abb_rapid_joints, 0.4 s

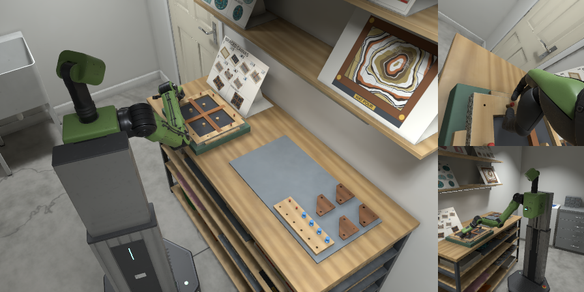R joints 24 23 90 -76 11, 604 -378 59, 3 -25 -97, 95 -29 10, 8, tips 18 30 106, 18 64 108, 7 43 71, -10 40 63. Torso joints 739. Base. Camera -1036 -204 1294, 70 -16 -70, -27 -96 -6
MoveAbsJ [24.2,22.8,90.2,-75.7,11.2], vmax, fine, tool0;
g_MoveTo 8.4;
Set_thumb [17.6,30.0,106.3];
Set_index [17.7,63.8,107.7];
Set_middle [6.6,43.1,70.8];
Set_ring [-9.8,39.9,62.7];
Set_torso [738.9];
Set_base [0.0,0.0,0.0];

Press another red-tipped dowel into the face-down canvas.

MoveAbsJ [24.8,23.1,91.2,-77.2,11.0], vmax, fine, tool0;
g_MoveTo 8.3;
Set_thumb [17.5,30.4,106.1];
Set_index [17.7,64.0,107.6];
Set_middle [6.6,43.3,73.8];
Set_ring [-9.9,40.1,65.7];
